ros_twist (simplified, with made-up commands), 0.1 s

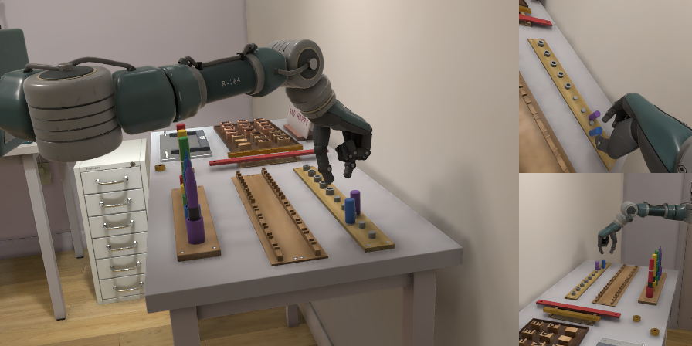R 684 -131 900, -1 0 -100, 84 55 -1, 16, tips 15 25 124, 15 68 125, 6 44 74, -10 40 66, -22 40 59. Base. Camera 526 -985 1177, 3 95 -30, 100 -5 -7

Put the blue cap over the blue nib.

twist: {linear: {x: 0.049, y: -0.011, z: -0.048}, angular: {x: 0.00, y: 0.00, z: 0.00}}
gripper: {position: 0.016}
thumb: {thumb_x: 0.000, thumb_y: 0.000, thumb_z: 0.000}
index: {index_x: 0.000, index_y: 0.000, index_z: 0.000}
middle: {middle_x: 0.000, middle_y: 0.000, middle_z: 0.000}
ring: {ring_x: 0.000, ring_y: 0.000, ring_z: 0.000}
little: {little_x: 0.000, little_y: 0.000, little_z: 0.000}
cmd_vel: {linear: {x: 0.000, y: 0.000}, angular: {z: 0.00}}
